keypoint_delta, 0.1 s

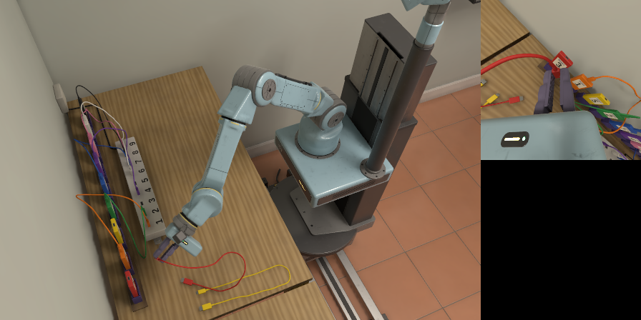R -209 1120 519, -65 42 -63, -71 -63 31, 11. Base. Camera 1303, 0 80 60, 100 0 0

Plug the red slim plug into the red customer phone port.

R490508486476476508491499514 B500500500
